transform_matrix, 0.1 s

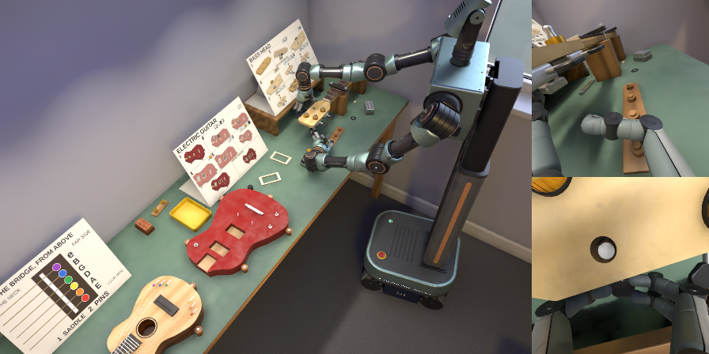R 661 -144 82, -5 2 -100, 52 85 -1, 19, tips 0 -18 129, 12 18 130, -12 18 129. L 515 -58 45, -5 -98 -21, -92 13 -38, 55, tips 0 -28 106, 12 -100 131, -12 -100 131. Base. Camera 140 1462 1497, 29 -60 -74, -93 -37 -6
right matrix: -0.851 0.523 -0.052 0.661 0.523 0.852 0.019 -0.144 0.054 -0.011 -0.998 0.082; gripper: 0.019; thumb: 0.000 -0.018 0.129; index: 0.012 0.018 0.130; middle: -0.012 0.018 0.129
left matrix: -0.398 -0.916 -0.048 0.515 -0.174 0.126 -0.977 -0.058 0.901 -0.380 -0.210 0.045; gripper: 0.055; thumb: 0.000 -0.028 0.106; index: 0.012 -0.100 0.131; middle: -0.012 -0.100 0.131
base: 0.000 0.000 0.000

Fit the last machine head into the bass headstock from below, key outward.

right matrix: -0.862 0.504 -0.059 0.660 0.503 0.864 0.019 -0.143 0.061 -0.013 -0.998 0.088; gripper: 0.004; thumb: 0.000 -0.006 0.123; index: 0.012 0.007 0.124; middle: -0.012 0.009 0.126
